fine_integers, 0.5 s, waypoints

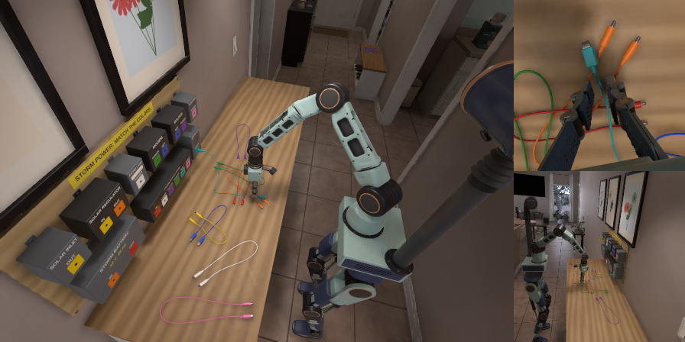R 478 -149 49, -5 0 -100, -20 98 0, 20. Base. Camera 335 625 992, 13 -69 -71, -97 -25 7
47815,-14854,4859,3072,-30786,-1,2012,0,0,0

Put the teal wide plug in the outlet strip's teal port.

47784,-14736,2859,3093,-30798,29,2011,26,-8,0
